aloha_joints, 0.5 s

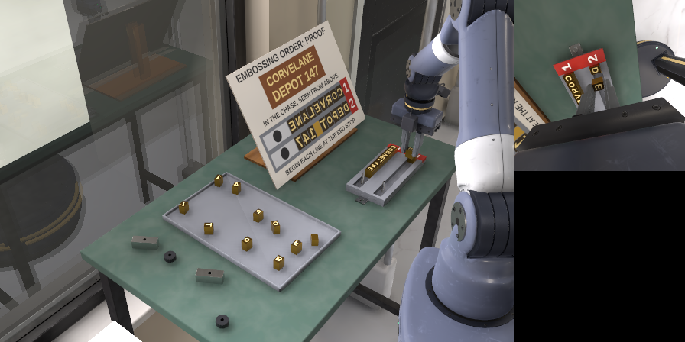R joints 72 44 86 0 50 -140, 209 -449 64, 0 0 -100, -93 37 0, 19. Torso joints 551. Base. Camera 212 780 874, 25 -76 -60, -95 -30 -2
[1.249, 0.775, 1.495, 0.000, 0.866, -2.441, 0.18, 0.551, 0.000, 0.000, 0.000]

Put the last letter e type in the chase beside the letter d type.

[1.252, 0.803, 1.491, 0.000, 0.843, -2.453, 0.13, 0.551, 0.000, 0.000, 0.000]
